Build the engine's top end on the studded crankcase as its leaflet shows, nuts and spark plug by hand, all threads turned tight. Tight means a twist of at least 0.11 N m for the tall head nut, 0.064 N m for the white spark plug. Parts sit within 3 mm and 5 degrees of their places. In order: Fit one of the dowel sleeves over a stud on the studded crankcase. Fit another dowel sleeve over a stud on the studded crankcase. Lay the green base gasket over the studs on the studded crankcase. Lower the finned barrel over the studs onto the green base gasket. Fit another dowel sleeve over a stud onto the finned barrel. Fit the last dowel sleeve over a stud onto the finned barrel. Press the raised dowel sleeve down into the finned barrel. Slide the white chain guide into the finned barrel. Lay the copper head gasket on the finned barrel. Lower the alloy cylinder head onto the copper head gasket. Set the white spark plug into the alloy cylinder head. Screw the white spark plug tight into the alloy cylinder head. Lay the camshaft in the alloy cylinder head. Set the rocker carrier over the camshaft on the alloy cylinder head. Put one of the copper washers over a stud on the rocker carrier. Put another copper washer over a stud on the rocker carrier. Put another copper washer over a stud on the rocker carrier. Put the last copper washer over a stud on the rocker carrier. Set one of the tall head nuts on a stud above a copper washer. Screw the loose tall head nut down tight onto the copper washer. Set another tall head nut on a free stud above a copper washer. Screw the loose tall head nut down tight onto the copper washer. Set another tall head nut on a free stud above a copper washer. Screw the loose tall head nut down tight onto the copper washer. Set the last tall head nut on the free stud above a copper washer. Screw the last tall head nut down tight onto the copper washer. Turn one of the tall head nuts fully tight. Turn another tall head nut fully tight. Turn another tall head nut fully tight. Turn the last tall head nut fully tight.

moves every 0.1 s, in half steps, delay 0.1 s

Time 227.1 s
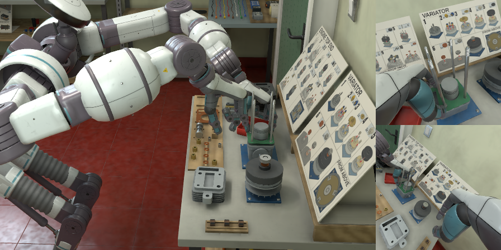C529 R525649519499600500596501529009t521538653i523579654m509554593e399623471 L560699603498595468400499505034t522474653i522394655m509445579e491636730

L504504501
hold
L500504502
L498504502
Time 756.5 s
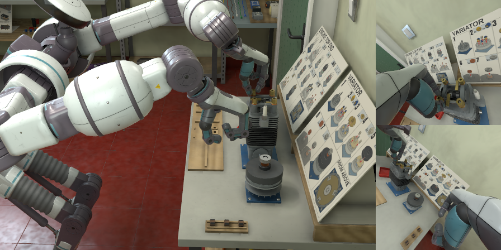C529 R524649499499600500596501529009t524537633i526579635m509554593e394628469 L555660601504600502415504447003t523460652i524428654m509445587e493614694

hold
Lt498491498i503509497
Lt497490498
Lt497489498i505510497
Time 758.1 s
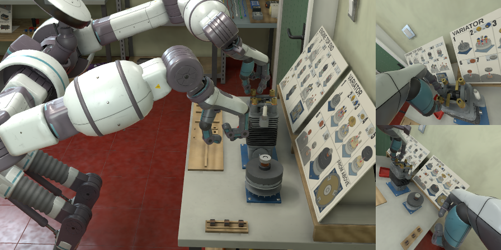C529 R524649499499600500596501529009t524537633i526579635m509554593e394628469 L555660601504600502415504447006t515461653i530426654m509445587e493614695

Lt506495499i497505499
Lt502490498i500510498
Lt501489498i501510498
Lt498491498i501509498
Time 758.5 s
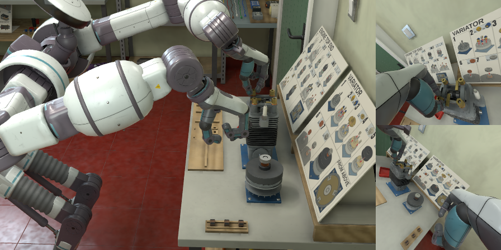C529 R524649499499600500596501529009t524537633i526579635m509554593e394628469 L555660601504600502415504447003t523460652i524428654m509445587e493614695

Lt498491498i502509498
Lt497490498i503509497
Lt497489498i504510497
Lt497489498i505510497
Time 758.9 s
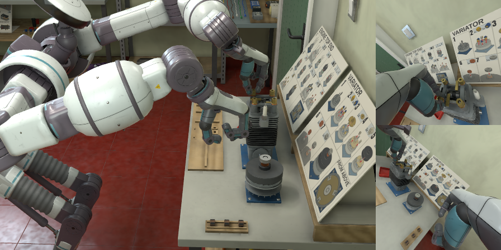C529 R524649498499600500596501529009t524537633i526579635m509554593e394628469 L555660600504600502415504447002t520459653i526429654m509445587e493614694

Lt497488497i504510497
Lt498487498i503511497
Lt499487498i502511497
hold
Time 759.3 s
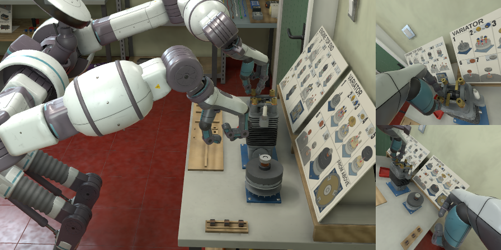C529 R524649499499600500596501529009t524537633i526579635m509554593e394628469 L554660600504600502415504447000t513457653i533433654m509445587e493614694

Lt496497499i503500500
Lt495500499i505498500
Lt496501499i503496500
Lt502505500i498494500
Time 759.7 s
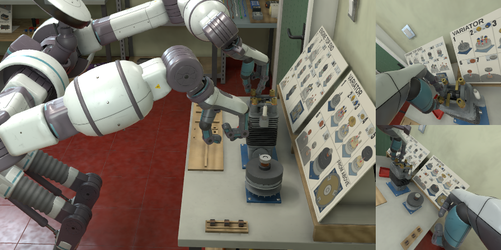C529 R524649499499600500596501529009t524537633i526579635m509554593e394628469 L555660601504600502415504447000t508455652i538434654m509445587e493614695

Lt509508500i491492500
Lt514508500i488493500
Lt513504500i490496500
Lt508498500i495502500
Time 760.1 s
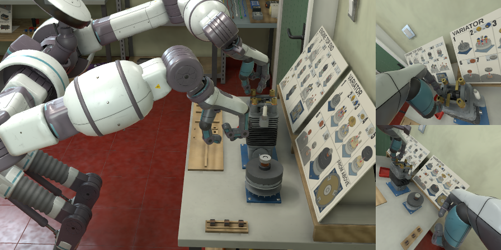C529 R524649499499600500596501529009t524537633i526579635m509554593e394628469 L555660601504600502415504447008t518463652i528425654m509445587e493614695

Lt503492499i499508499
Lt501489498i501511498
Lt499490498i501510498
Lt498491498
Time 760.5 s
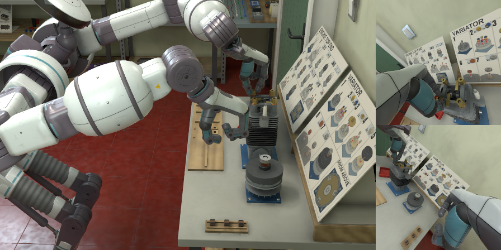C529 R524649499499600500596501529009t524537633i526579635m509554593e394628469 L555660601504600502415504447003t523460652i525428654m509445587e493614694

Lt497491498i502509497
Lt497490498i504509497
Lt497489498i505510497
Lt497488498i505510497
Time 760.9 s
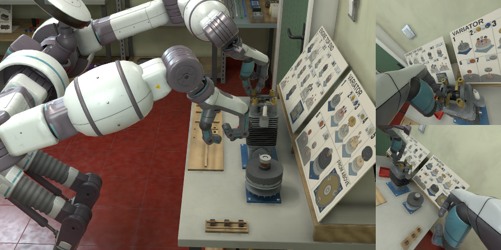C529 R524649498499600500596501529009t524537633i526579635m509554593e394628469 L555660600504600502415504447002t519459653i527430654m509445587e493614694

Lt497487498i503511497
Lt498487498i502511497
Lt500487498
Lt497496499i502501500
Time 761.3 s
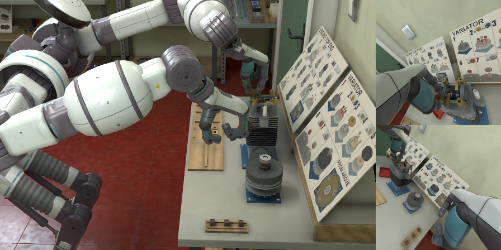C529 R524649499499600500596501529009t524537633i526579635m509554593e394628469 L554660600504600502415504447000t512456653i534434654m509445587e493614694

Lt496499499i504498500
Lt496501499i504497500
Lt500504500i501495500
Lt506507500i494493500
